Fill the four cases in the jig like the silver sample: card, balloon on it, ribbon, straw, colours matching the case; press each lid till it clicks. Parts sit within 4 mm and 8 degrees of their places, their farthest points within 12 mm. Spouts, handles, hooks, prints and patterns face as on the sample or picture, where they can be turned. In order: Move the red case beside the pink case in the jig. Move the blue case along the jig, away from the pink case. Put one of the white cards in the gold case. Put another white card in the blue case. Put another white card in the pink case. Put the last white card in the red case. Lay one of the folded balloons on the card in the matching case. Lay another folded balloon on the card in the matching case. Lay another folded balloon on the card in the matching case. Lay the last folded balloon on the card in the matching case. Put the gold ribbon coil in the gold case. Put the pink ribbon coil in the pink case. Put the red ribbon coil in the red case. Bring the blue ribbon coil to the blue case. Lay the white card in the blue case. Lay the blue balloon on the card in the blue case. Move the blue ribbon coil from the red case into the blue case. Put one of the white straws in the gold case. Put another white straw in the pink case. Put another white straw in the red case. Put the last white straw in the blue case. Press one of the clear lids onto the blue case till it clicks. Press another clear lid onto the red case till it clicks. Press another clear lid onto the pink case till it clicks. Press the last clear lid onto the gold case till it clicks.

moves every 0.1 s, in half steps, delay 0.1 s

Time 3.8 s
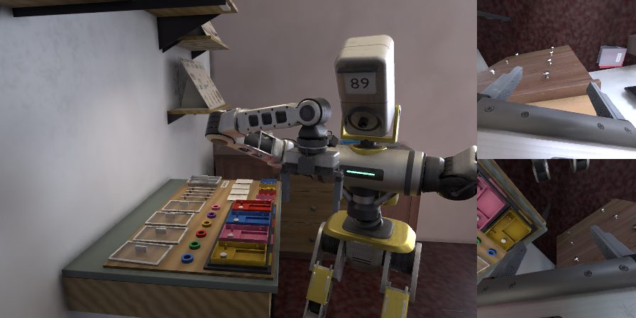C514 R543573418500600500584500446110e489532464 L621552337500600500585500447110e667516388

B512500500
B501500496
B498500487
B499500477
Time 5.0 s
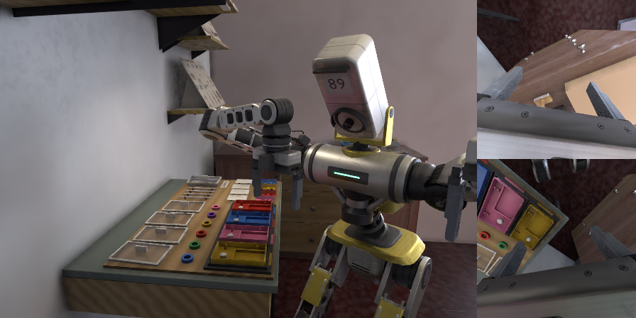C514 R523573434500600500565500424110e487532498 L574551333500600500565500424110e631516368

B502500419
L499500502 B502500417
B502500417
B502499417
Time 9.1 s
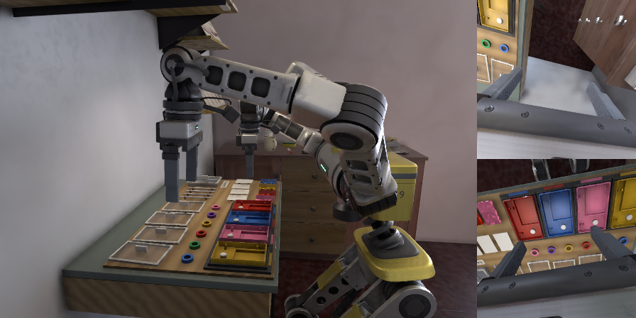C514 R513573497500600500492500400110e530532566 L478548388490600498487497401110e550515372

L494478487493512519500e526490494
L493474486492512521500e534490493
L492470484491514524500e537490494
L494468483490516527500e542492491
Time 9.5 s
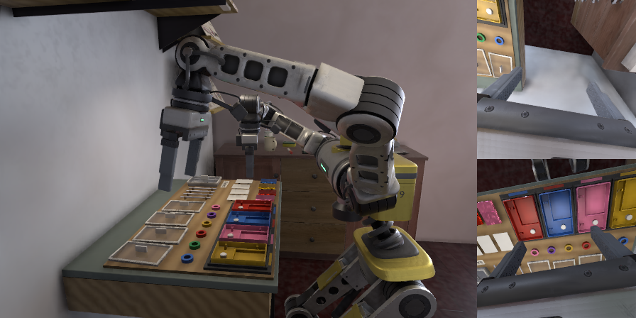C514 R513573497500600500492500400110e530532566 L476543385475597494479489403110e556513371

L496464482490518529500e546494489
L496460482486520531500e548494489
L496456482484520532500e550494489
L498454481482520533500e553498490
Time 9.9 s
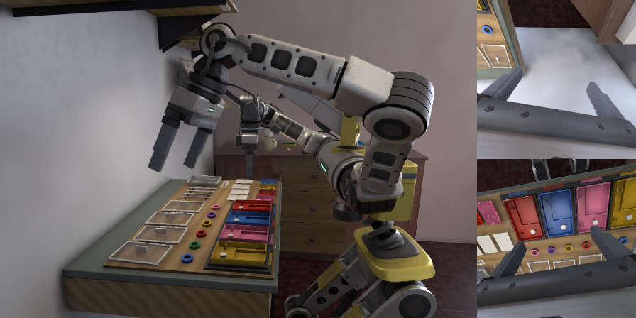C514 R513573497500600500492500400110e530532566 L475535382453588490470474408110e566511369

L498452477479520534500e557504489
L498452472474520539500e558508486
L494450465469520541500e561512484
L492450460462520547500e560518483
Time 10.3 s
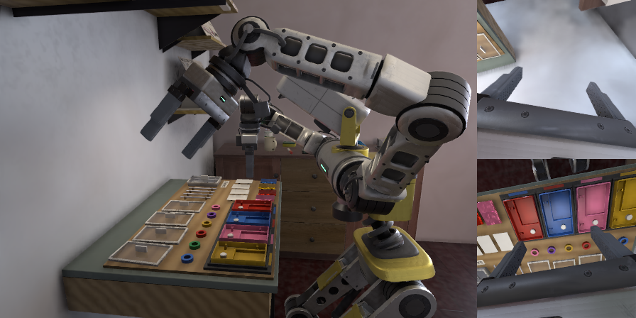C514 R513573497500600500492500400110e530532566 L475524376429569484468449421110e578513366

L487452459455518550500e558524482
L486458467452518549500e550526483
L486466484453520545500e541528483
L489474505453526542500e534528484
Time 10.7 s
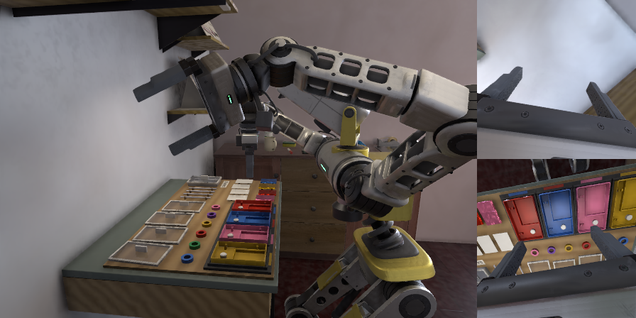C514 R513573497500600500492500400110e530532566 L472515369408533479482417448110e589518362

L494486529454532537500e531528485
L500498551454536533500e526530485
L507510572456542529500e524532484
L518524589459550526500e521534483
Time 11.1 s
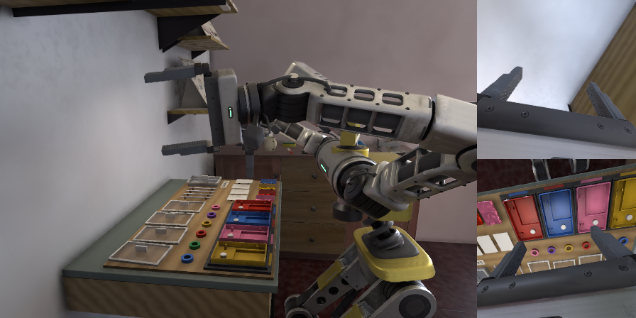C514 R513573497500600500492500400110e530532566 L472515379400504499496402481110e595525359

L530538605462556522500e517538481
L543550615467560520500e514546478
L556556619473566517500
L567558619480570514500e497566470
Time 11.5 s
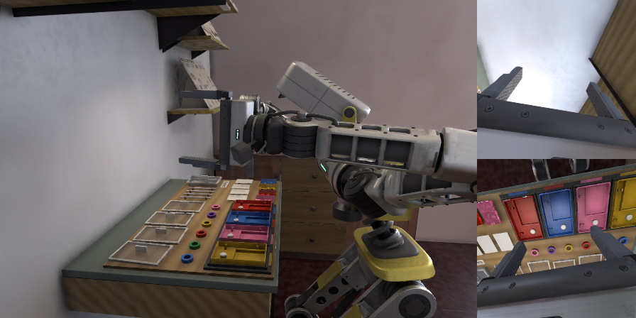C514 R513573497500600500492500400110e530532566 L481525403409494542509400505110e598534354

L571552612490572511500e479578466
L568544601499572507500e459586464
L560532589505568502500e439584469
L550524583505564496500e424572476
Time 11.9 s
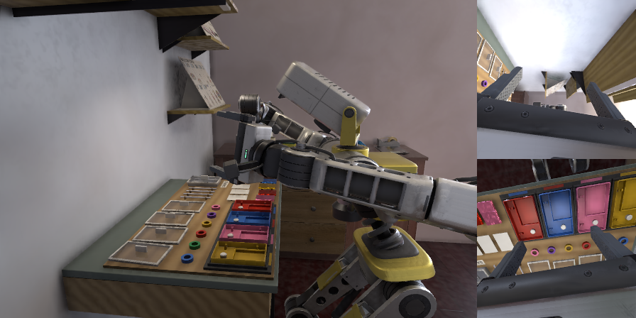C514 R513573497500600500492500400110e530532566 L495534424442490581517401500110e590552347

L544524579499560494500e407560486
L542530580492558493500e403546495
L543536581483556492500
Re501500502 L544544579473552490500e398518513
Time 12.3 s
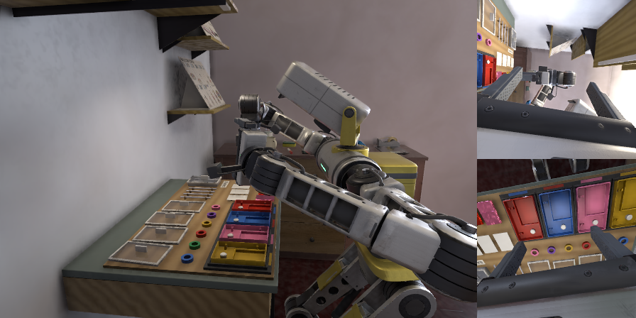C514 R513573497500600500492500400110e530532566 L505540442481498598511401500110e570562346

Re499500498 L543552573465548492500e401502520
L540556565459544493500e407484528
L535562556453538494500e413472532
L528564544448532498500e421466535
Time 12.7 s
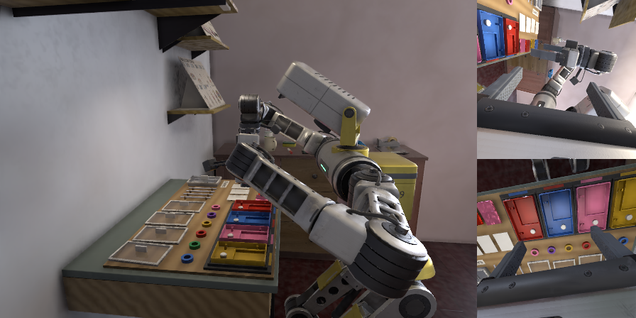C514 R513573497500600500492500400110e530532566 L513552456514527595509404526110e550560352

L522566532445526501500e430456540
L515564522444518502500e439448544
L505560511443512505500e450444544
L497554499442508508500e459442544
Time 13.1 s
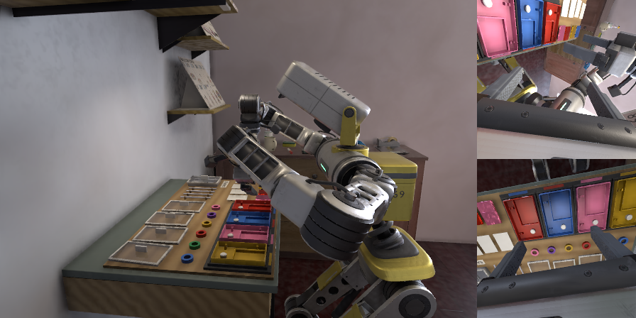C514 R513573497500600500492500400110e530532566 L516566461527562573516422560110e537550360

L489548490443504509500e466442545
L486540484446500512500e474444543
L480532481450496515500e482444542
L477524475454494515500e488448539
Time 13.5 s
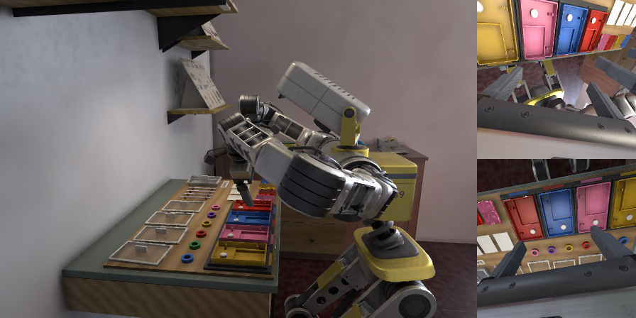C514 R513573497500600500492500400110e530532566 L513575458521588543522454586110e531538369

L476516474456492514500e493452537
L476510474460490514500e497456535
L477504475467492515500e500462529
L478500477473492513500e500468524
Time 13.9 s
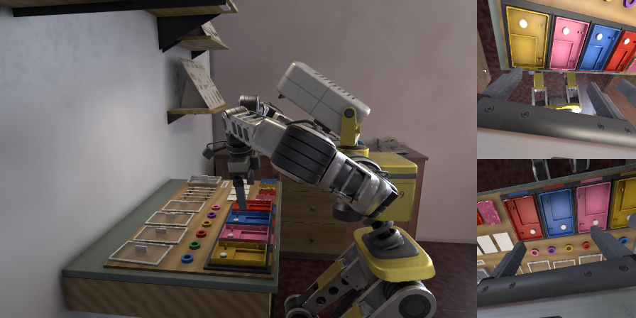C514 R513573497500600500492500400110e530532566 L508577452509598516519482596110e530528377

L482498480476492511500e501472522
L486498484480494509500e502478519
L490498487486496509500e502484514
L494498492491496504500
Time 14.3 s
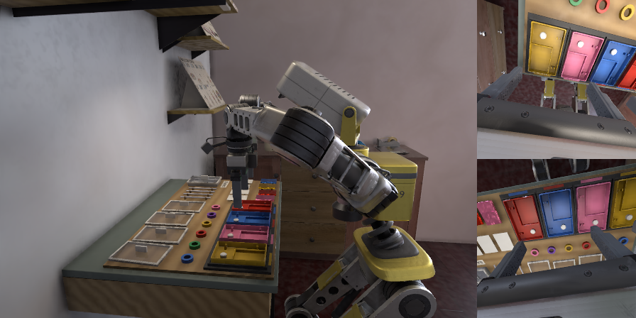C514 R513573497500600500492500400110e530532566 L505577449501600502515498599110e531524380

hold
L498500501498500501500
hold
L500500500
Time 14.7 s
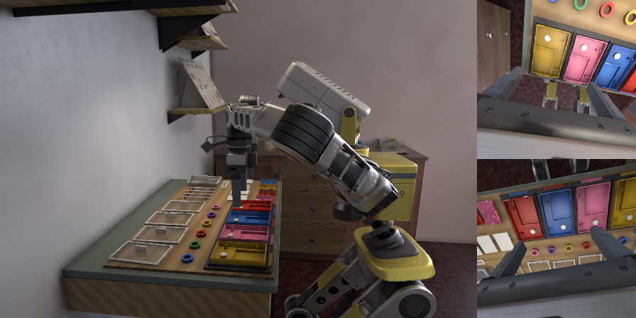C514 R513573497500600500492500400110e530532566 L504577448500600500515500599110e530523381

hold
L502504508
L504512522
L507524543500500500490
L510536564
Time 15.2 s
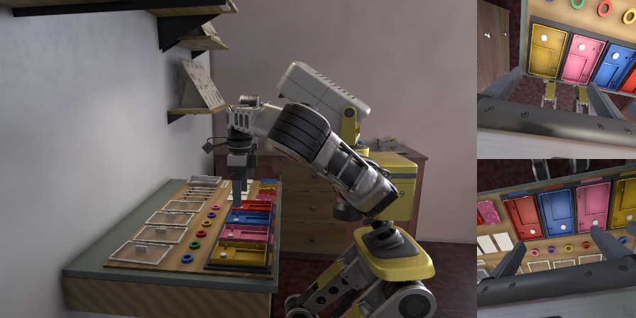C514 R513573497500600500492500400110e530532566 L505579453500600500515500599104e528522385

L514542575503500501500
L513540574
R501502502500520500500 L510532559
R500504504500554500500 L507522543
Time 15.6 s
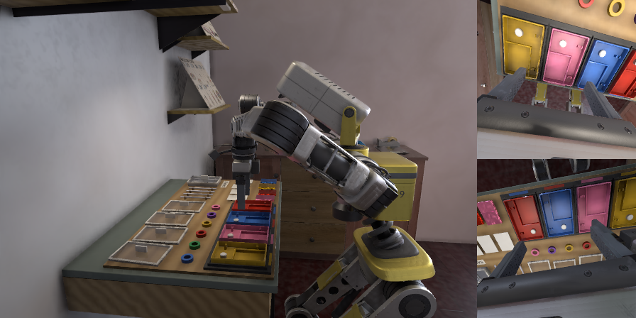C514 R514573499501600501488501401109e530532567 L507587467500600501514499599099e522522396

R497504499496578502491 L510516531
R491508500495590504500e518482509 L515510522
R489516510497594504500e520484515 Le503484525
R492522515496594502500e519490517
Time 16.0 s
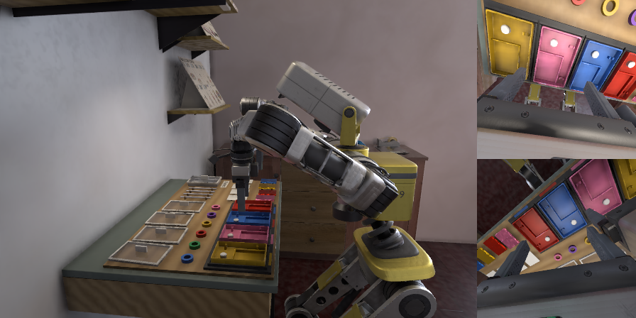C514 R514576501500600500435500424100e534529570 L508589471502600503513496599100e520523399

R499528527500592500500
R503532534500590500500
R504536536500590500500 L498500496498502501500
R505538538500588500500e528502531
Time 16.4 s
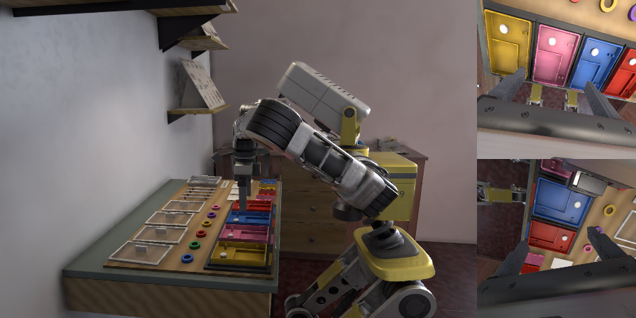C514 R514583507500600500402500480100e538530575 L508589471500600501515499599100e521521400

R503540539500588500500e527502529
R503540539500588500500e525506530
R505540538500588500500e524508528
R504538536500588500500e523508525 L500500500
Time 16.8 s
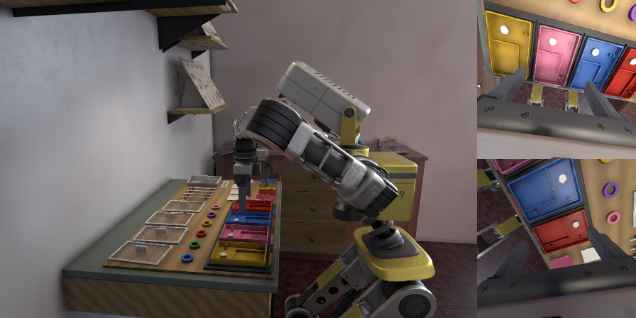C514 R515591515500600500410500543100e544531581 L508589471500600501515499599100e521522400

R503536534500588500500e521508521
R501534530500586500500
R503530525500586500500
R501526522502588499500
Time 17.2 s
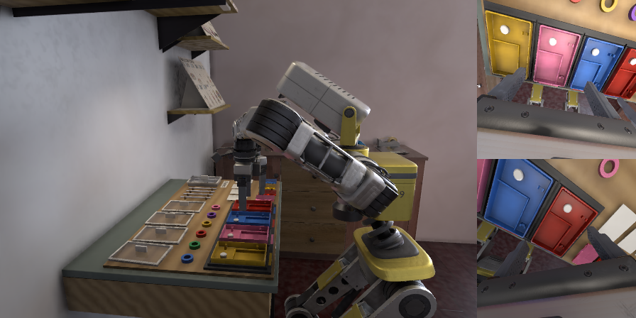C514 R515598522500600500453500588100e548533586 L508589471500600501515499599100e521522400

R502524514502588499500e509496505
R502522510500586500500e506492499
R500518504500568500500
R499512503500534500500
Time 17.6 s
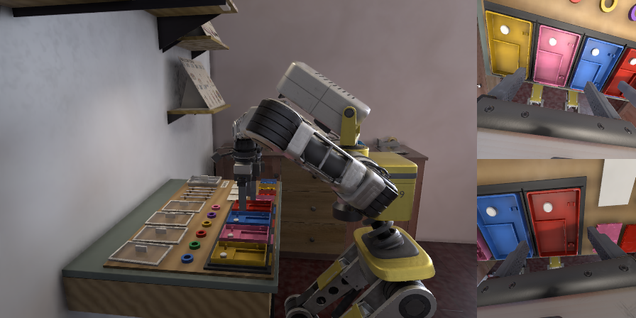C514 R516603524500600500511500599100e549532586 L508589471500600501515499599100e521521400

R500508500
hold
R500502500500500500500
hold
R500500500
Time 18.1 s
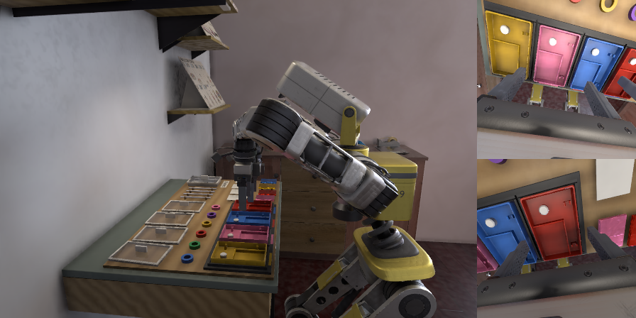C514 R516604524500600500515500599100e549532586 L508589471500600501515499599100e521521400

R499508498
R501524497
R501536497
R501540497
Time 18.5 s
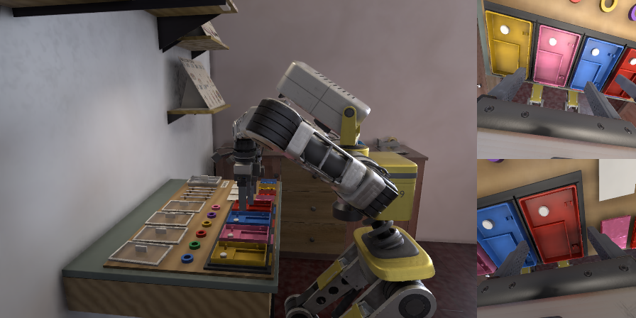C514 R516609524500600500515500599100e547534586 L508589471500600501515499599100e521521400

R499534498501500502500
R500524500
R500514500
hold
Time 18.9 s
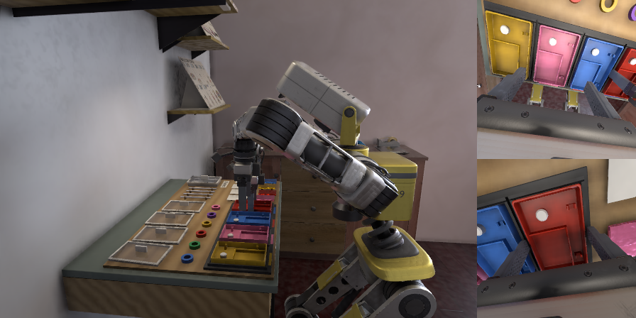C514 R516614524500600500515500599100e545536585 L508589471500600501515499599100e521521400

hold
hold
R500498500500500500491
hold
hold
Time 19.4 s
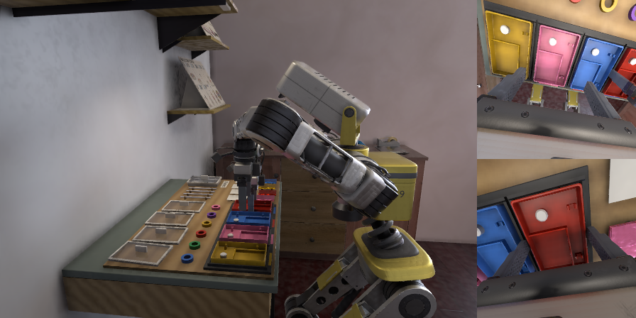C514 R516614524500600500515500599091e545536585 L508589471500600501515499599100e521521400

hold
R500490500 L502502508
R500474500 L503508521
R502456513 L505516539
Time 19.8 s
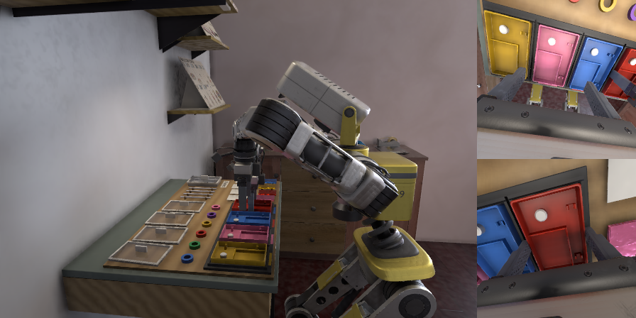C514 R516612524499600500515500599092e546535586 L509590473500600501515499599100e520521402

R505446539 L508522558
R509448566e570506544 L511528574
R514462586e582524552 L513534580
R515476597 L511538574
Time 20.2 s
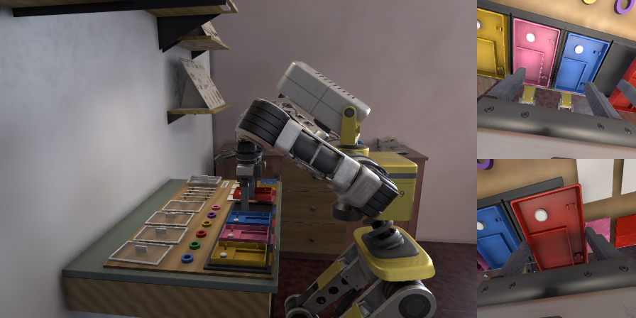C514 R517601536499600500515500599092e559537594 L511595487500600500515499599100e517523417

R517484601e581566550 L508538565
R515488601e577572541 L506534546
R516492603e574566529 L503530521
R514494600 L500522504
